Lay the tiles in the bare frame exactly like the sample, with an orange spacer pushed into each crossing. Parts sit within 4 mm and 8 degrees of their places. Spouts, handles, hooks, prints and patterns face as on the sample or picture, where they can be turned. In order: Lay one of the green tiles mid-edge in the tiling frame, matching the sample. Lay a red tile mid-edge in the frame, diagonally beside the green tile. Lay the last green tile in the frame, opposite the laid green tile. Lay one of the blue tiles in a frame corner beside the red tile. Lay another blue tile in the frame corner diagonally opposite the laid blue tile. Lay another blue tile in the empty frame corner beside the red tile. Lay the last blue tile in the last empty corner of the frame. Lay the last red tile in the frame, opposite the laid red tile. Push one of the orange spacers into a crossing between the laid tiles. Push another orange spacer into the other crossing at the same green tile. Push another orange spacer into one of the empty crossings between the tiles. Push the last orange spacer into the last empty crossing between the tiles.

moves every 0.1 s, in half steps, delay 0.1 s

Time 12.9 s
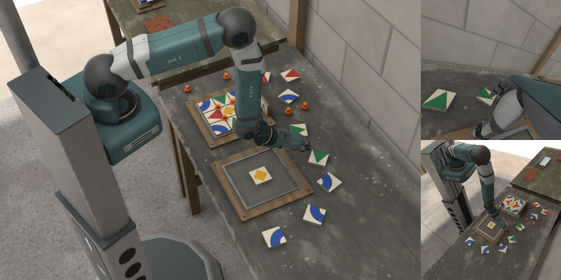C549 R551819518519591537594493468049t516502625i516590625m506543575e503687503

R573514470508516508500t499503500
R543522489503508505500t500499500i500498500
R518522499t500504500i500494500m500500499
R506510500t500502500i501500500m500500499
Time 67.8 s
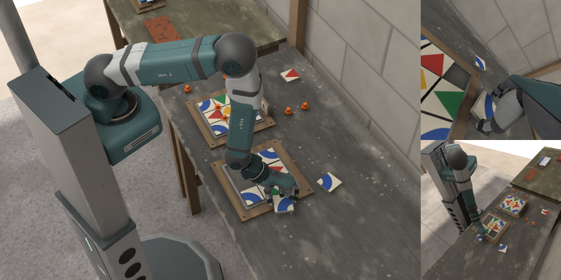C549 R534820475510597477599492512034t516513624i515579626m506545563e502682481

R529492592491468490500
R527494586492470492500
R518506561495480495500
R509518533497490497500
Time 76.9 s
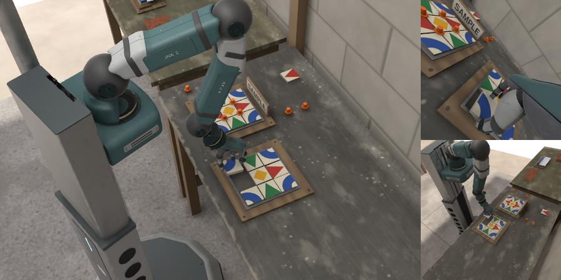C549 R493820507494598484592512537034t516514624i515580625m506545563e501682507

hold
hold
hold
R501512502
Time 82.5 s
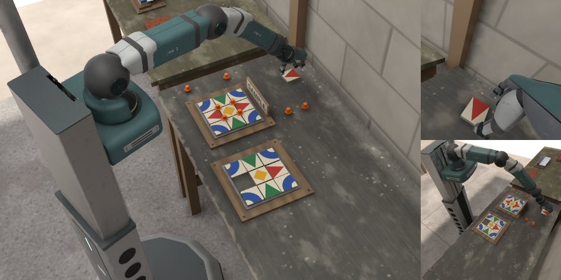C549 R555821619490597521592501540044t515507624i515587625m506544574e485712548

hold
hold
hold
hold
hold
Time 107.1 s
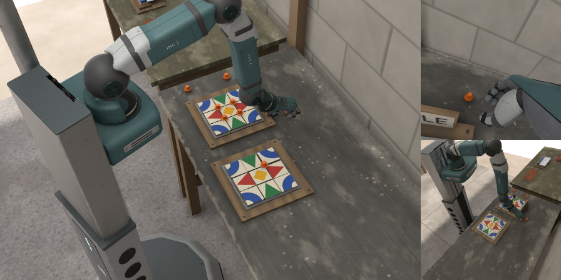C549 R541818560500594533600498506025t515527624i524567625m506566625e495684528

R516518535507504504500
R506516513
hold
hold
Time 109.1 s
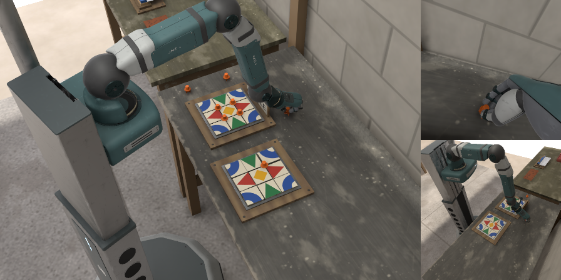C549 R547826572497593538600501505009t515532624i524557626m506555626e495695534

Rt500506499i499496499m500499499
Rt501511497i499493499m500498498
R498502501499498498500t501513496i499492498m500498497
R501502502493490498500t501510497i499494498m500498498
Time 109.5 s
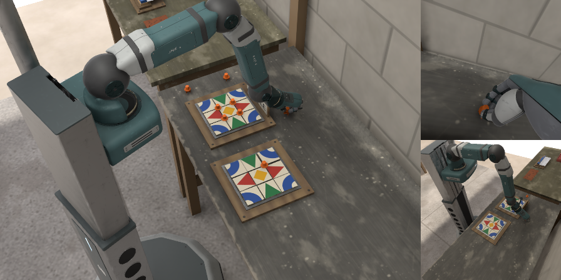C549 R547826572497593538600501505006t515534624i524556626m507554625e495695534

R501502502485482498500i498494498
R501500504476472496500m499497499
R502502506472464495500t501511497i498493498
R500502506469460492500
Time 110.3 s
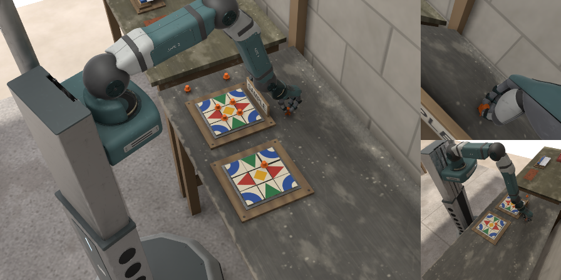C549 R547826573499600502587500550004t514535624i524556626m506553624e493694535

R495504503476458481500
R495504503478460479500
R495504503480462480500t504509497i498492497
R497504503485470483500
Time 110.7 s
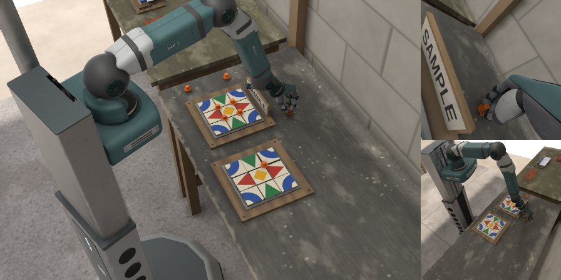C549 R546826573516598487567499574004t513536624i524556626m506553624e492693537

R496502501491480488500
R498490499497492495500
R499476498503504503500
R504468499509518510500t505509498i498491497m501500500
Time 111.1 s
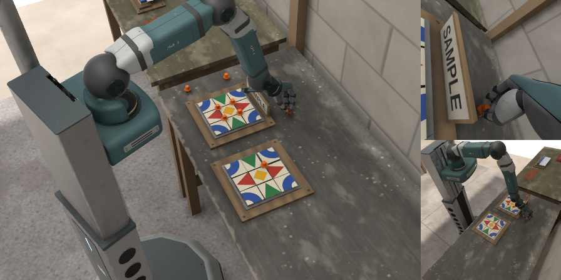C549 R546824573523596484559500580004t514536624i524556626m506553624e491691538

R504468499512524515500
R504474499510522514500
R504482499509516510500
hold
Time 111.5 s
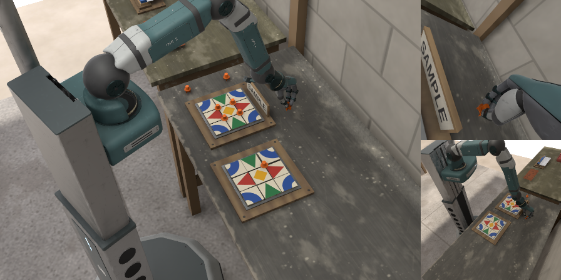C549 R546819573512598488570500571004t515536624i525557626m507553624e491687536

R500498500501502502500i497489496
hold
hold
R488498478500504500500
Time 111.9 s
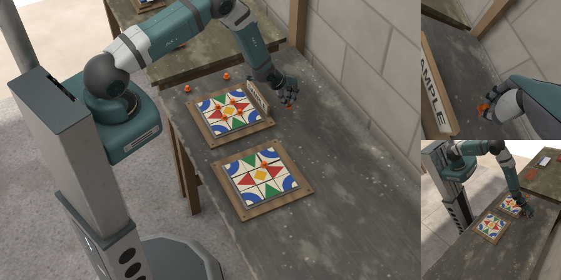C549 R546818573511599489572500570004t515535624i525557626m507553624e491686536

R476496455501506502500
R464496433501510502500
R455496417501514504500
R449496408501516504500
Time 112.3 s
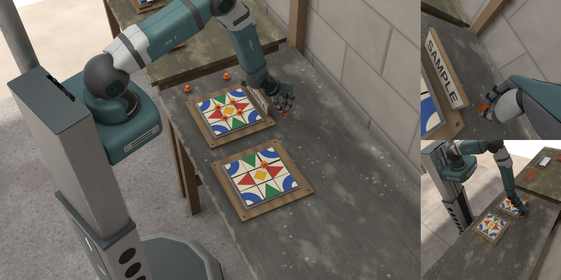C549 R540818562509599489576501565004t515535624i525556626m507553624e492682533

R448496404501516504500
R448496404499518504500
R449496404499518504500
R449494404499520504500t504509497i497490496m500501501
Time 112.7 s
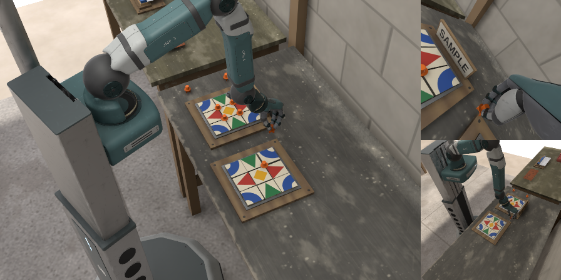C549 R527816540504599489584503554004t515535624i525556626m507553624e494675523

R449496404501522504500
R449496404501524504500
R449496402499524504500
R451496403499526504500
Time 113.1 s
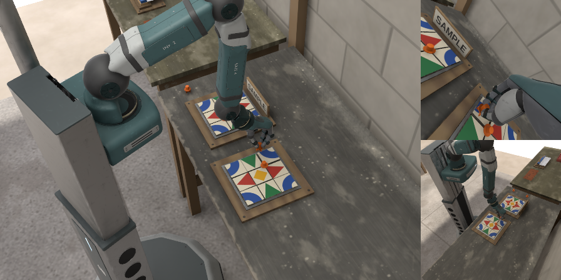C549 R515815519499599489592505538005t515535624i524557626m507554625e497673512

R456500412501526504500
R469514440501518502500
R485526469499508502500
R496520486
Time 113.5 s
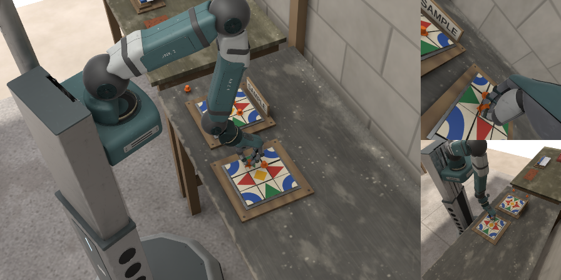C549 R508818506496599490597506525005t515535624i524557626m507554625e500677503

hold
R499500498
hold
hold
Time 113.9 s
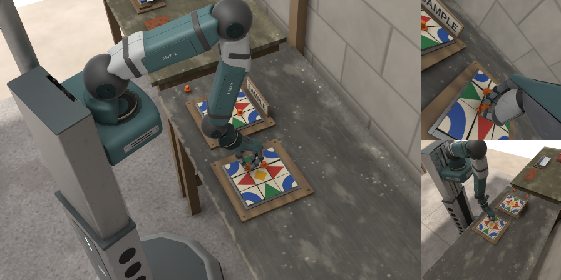C549 R508819506496599490597507525005t515535624i524557626m507554625e501678502

R500504500
R498506499
R498506499
R500506500
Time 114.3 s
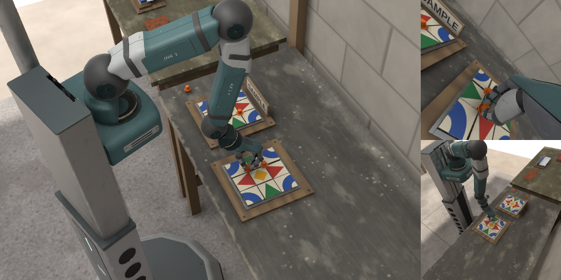C549 R508820506496599490597507525005t515535624i524557626m507554625e501679502

R502506501
R502504501
R498502501501502498500
R493502498501502496500
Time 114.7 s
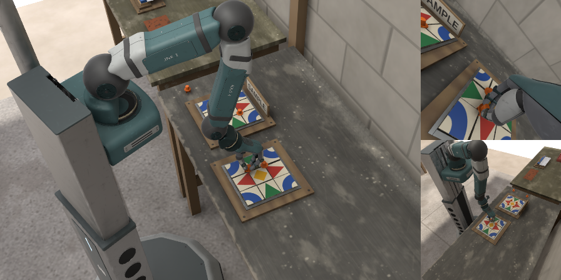C549 R508821506496599490597506525005t515535624i524557626m507554625e501680502

R495504497500500492500
R498508499501500487500
R495510497502500483500
R493512496502502483500
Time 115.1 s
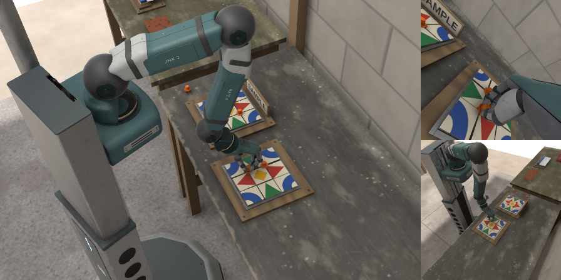C549 R508821505505599491597497525005t515535624i524557626m507554625e503685502

R495516495502502485500
R495520497501500489500
R498518499500500494500t501509498i499492498m499496498
hold
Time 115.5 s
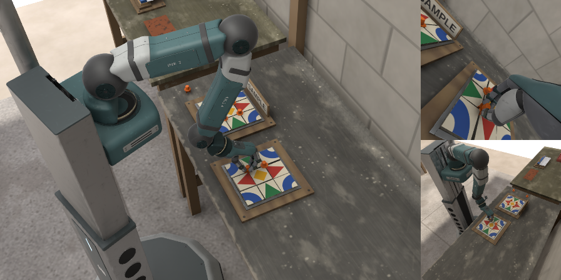C549 R507822505513599493596489524005t515536623i524557626m507554625e504690502

hold
R501516498
hold
R499500498
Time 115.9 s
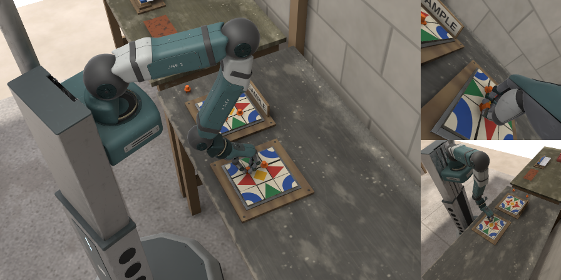C549 R507824505514599493596488524003t514537624i525558627m506552624e504692502

R499480498499500502500
R499462496500500506500
R497464488498504515500
R493476483498506523500
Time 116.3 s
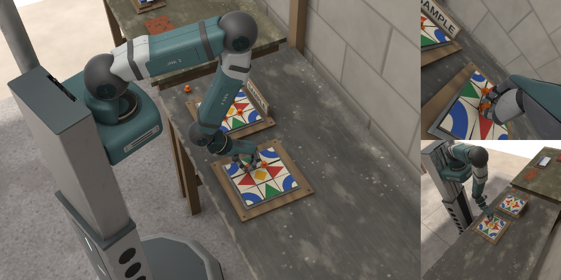C549 R507819504510599492597492523003t514537624i525557627m506551624e503687502

R496486486497504521500
R497490490498502517500
R498494494
hold
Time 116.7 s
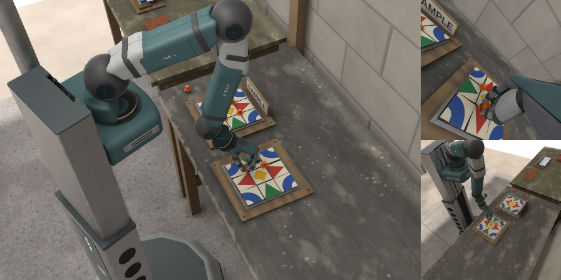C549 R505816501496599490598506521003t514537624i525557627m506551624e500676499

hold
hold
R499504502500500494500
R499506504501498487500
R500510506501496479500
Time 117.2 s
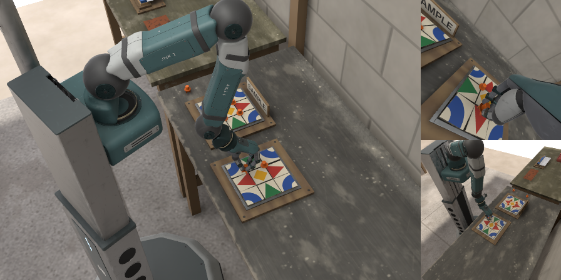C549 R505816501497600491598504521003t514537624i525557627m506551624e500676499

R498512509501496473500
R497514511502496468500
R499514511502496468500
R498510509502496475500
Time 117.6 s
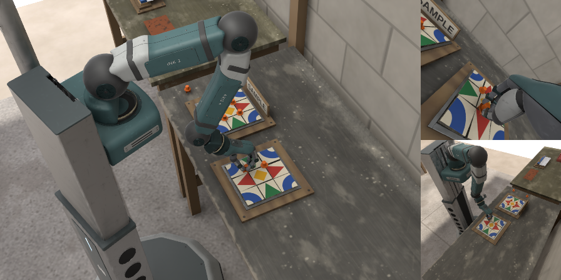C549 R506818503516598492596486524003t514537624i525557627m506551624e504688501

R498508507501498481500
R499508504501498489500
R501510502
R502508501t502508497m500500499
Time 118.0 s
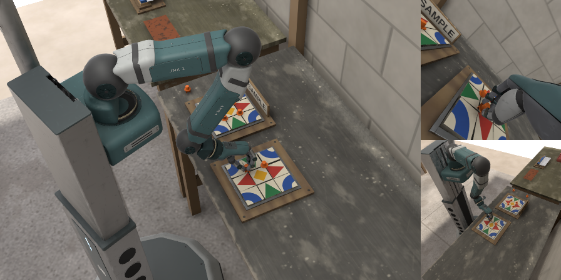C549 R506820505530595493593472525003t514537624i525557627m506551624e505699502

R504506501
R501504502
R495502503502500499500
R494502500
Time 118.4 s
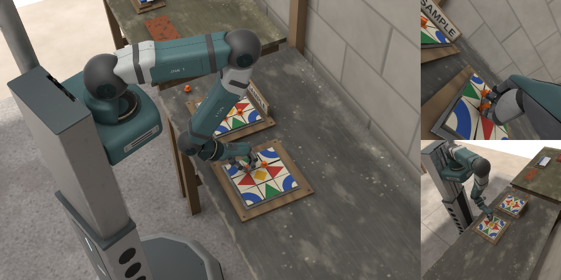C549 R506821505530595494593472526003t514537623i525558627m506552624e505701503

R497502495498500499500
R500502494
R505502495
R504504499501500502500
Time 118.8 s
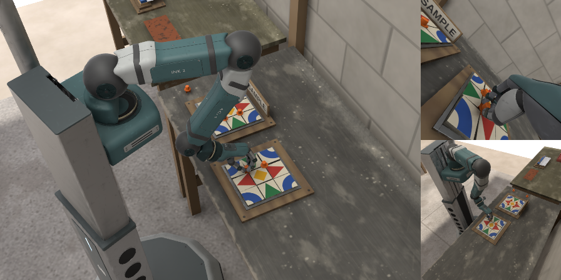C549 R506822504531595493592471526003t514538623i526558627m506552624e506701502

R503504503500500506500
R503506503499500511500
R504506499499500513500
R506510498498500515500
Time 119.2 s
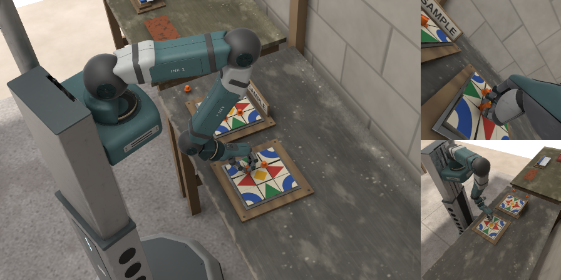C549 R506822505526596493594476526002t514538623i525558627m506552623e505697502

R508514500498500517500
R508518500498500517500
R506522500497500513500
R504524499498500509500
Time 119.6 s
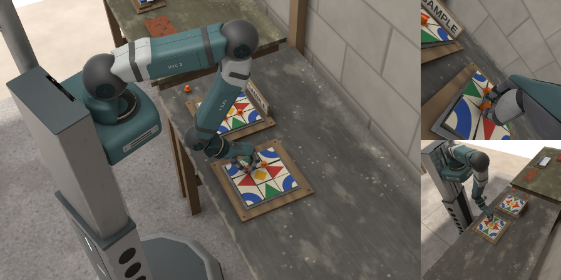C549 R507822505517598492596485526002t514538623i525557627m506552623e505692502

hold
hold
R501496498499500504500
R500472494498502509500
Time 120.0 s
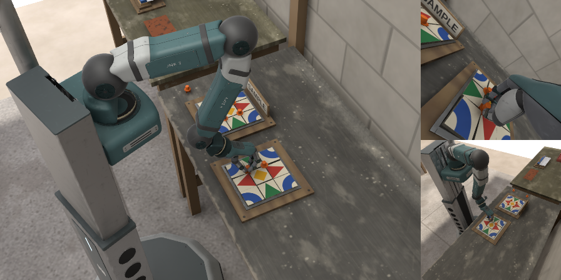C549 R507822505515599491596488526002t513538623i525557627m506551623e504691502

R499468488498504517500
R491478484498506523500m500498499
R493488483497504521500
R497494488498504515500
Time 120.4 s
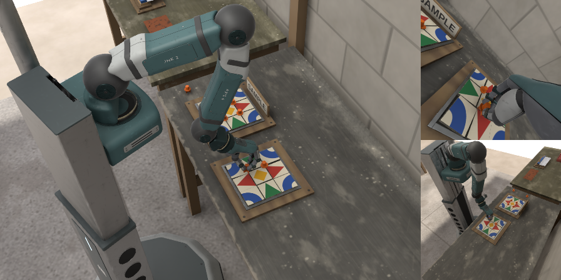C549 R506817503503599490597499523002t514537623i525558627m506552623e502680500

R498498494500502508500
hold
hold
hold
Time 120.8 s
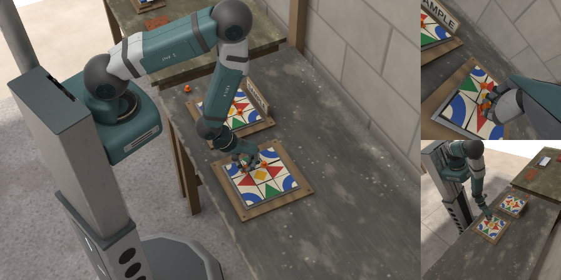C549 R505816501496599489597507522002t514537623i525558627m506552623e500676498

R502502499504506493500
R500504500508512485500
R499508498514518476500
R501512498519522470500
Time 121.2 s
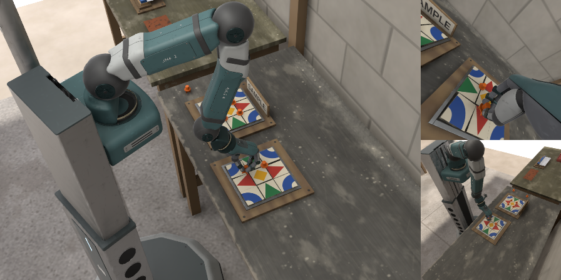C549 R505817501503600494599498516002t514537623i525558627m506552623e502682498

R501514498520522468500
R502512499520520468500
R500510500518514474500
R500508500512510482500
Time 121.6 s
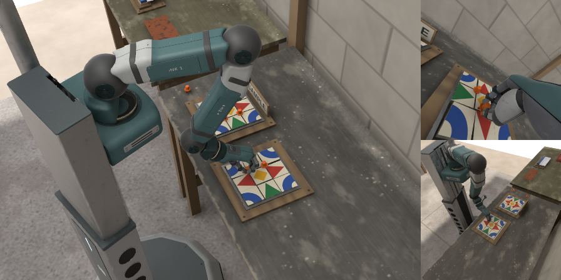C549 R507819501525597507597475498002t514537623i525558627m506551623e506699497

R500508500
R500508500501502498500
R500508500
R500506500
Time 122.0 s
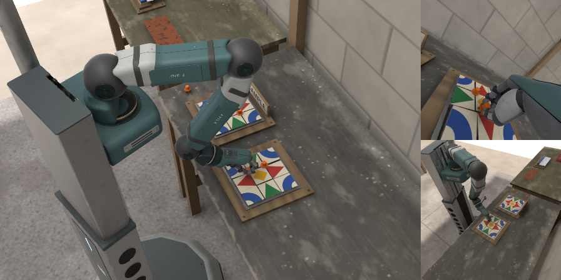C549 R507821502531595510595470494002t514537623i525558627m506551623e506703497

hold
R499500502500498500500
hold
R499502502
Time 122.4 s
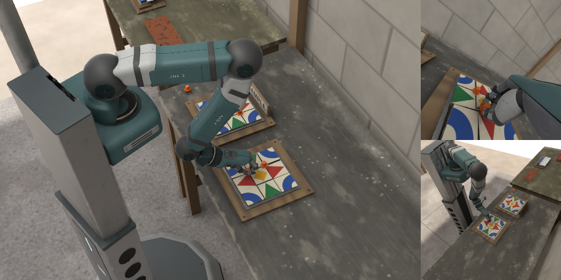C549 R507821502531595510595470495002t514537623i525558627m506551623e506703497

R499502502
R499502504500498500500
R499502504
R499502502
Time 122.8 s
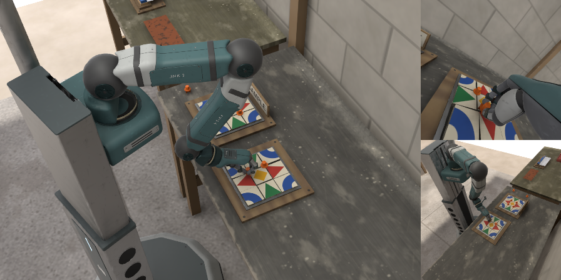C549 R507821502531595510595469495002t513538623i525558627m506551623e506703497

R499502502500498500500
R499502502
R497502503
R497502503500498500500
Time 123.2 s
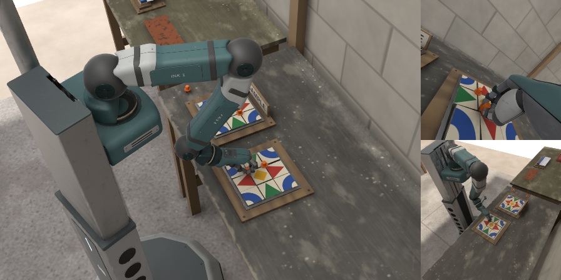C549 R506821503531595510595469496002t513538623i525558627m506551623e506704498

R499502504
hold
R500498500
R499496498
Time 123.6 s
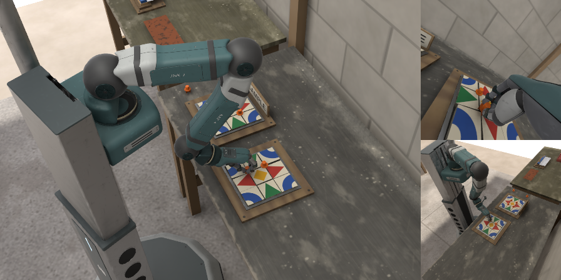C549 R506822504531595510595469497002t513537623i525558627m506551623e506704499

R499492498
R500490500
hold
hold
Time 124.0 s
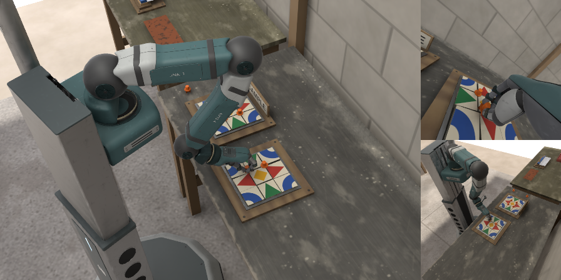C549 R506820503531595510595469497002t514537623i525558627m506551623e506702499

hold
R500484500499500502500
R501470498495498505500
R501478498489492513500
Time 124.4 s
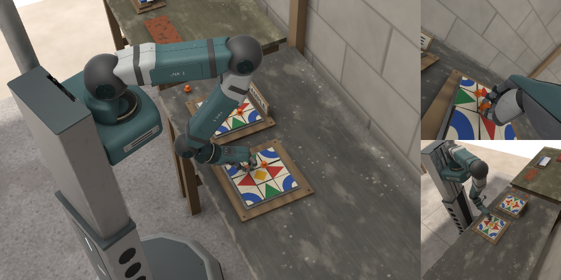C549 R506819503530595510595470497002t514537623i525558627m506551623e506700499

R501494498483488523500
R499500498482486527500
R499500496482484527500
R501500496482484527500
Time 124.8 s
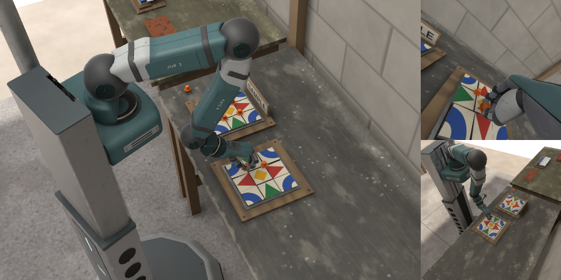C549 R506816503516599502598484507002t514537623i525558627m506551623e504688499

R503502495484484527500
R501502498489488520500
R499500498493492514500
R500498500496496507500
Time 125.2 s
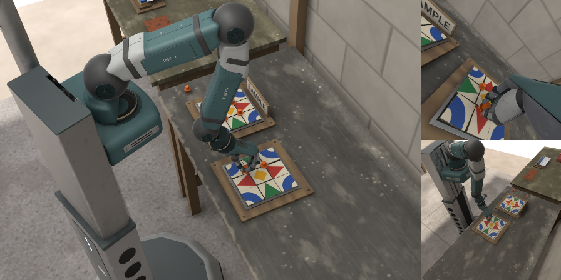C549 R505817501498600491598503519002t514537623i525558627m506551623e501678498

R500498500499498502500
hold
hold
R506506509500498500500
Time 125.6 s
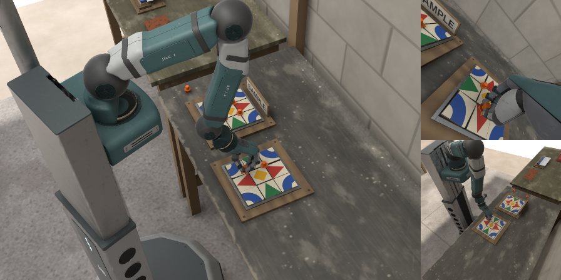C549 R505817501495599490597507521002t514537623i525558627m506551623e500676498

R512514515500496500500
R518516520500496500500
R516514521500496500500
R509512512
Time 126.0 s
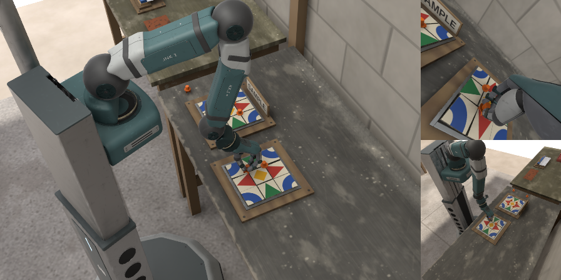C549 R508819504495599490597507524002t514537623i525558627m506551623e501678501

R503510503
R502508499
R501506498
R502504499
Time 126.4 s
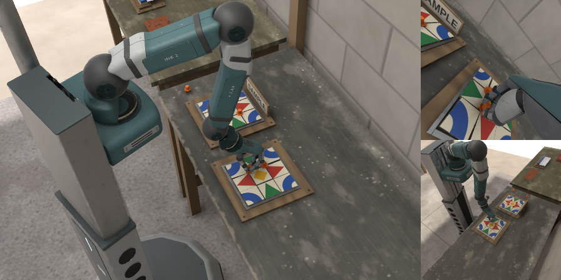C549 R509821505495599490597507525002t514537623i525557627m506551623e501680502

R501504504500500500500
R500506506
R495506505
R494506500500500500500t502508498i498493497
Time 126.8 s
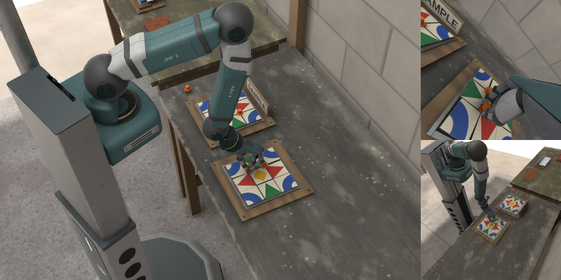C549 R509822506495599490597507525002t513537623i525557627m506551623e502681503

R497502495
R500502494499500498500
R501504496499500496500
R499506498500500492500
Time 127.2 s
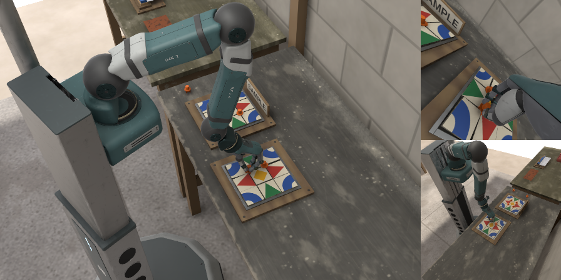C549 R508822505496599490597506525002t513537623i526557626m506551623e502681502

R498510499503500487500
R495514497502502483500
R495518497502502483500
R495522497502500485500
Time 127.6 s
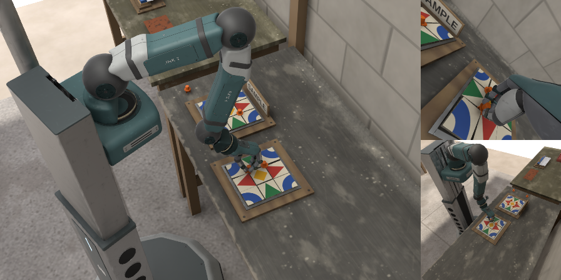C549 R508822505505599491597497524002t513538623i526557626m506551623e503685502

R495526497501500489500
hold
R499526498
hold
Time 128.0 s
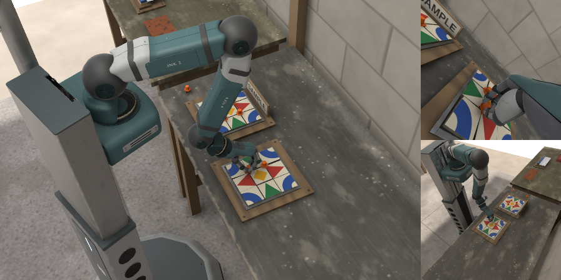C549 R507822505513599492596489524001t513540622i526558626m506552623e504690502

hold
R501498496499500504500
R498472494498502507500
R497468488498502515500
